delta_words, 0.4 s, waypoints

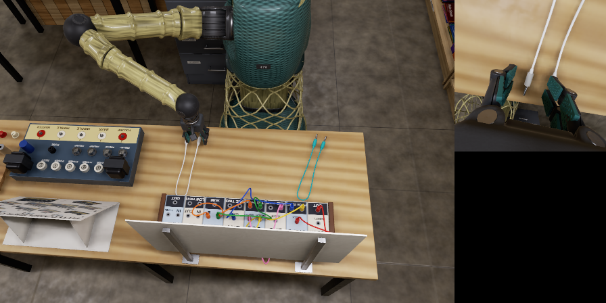R -216 1273 740, 0 100 2, -98 0 18, 61. Base. Camera 2160, -6 88 46, 100 7 0

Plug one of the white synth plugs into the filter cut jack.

R left 1 down 2 near 5 tipaway 0 close 33 B500500500
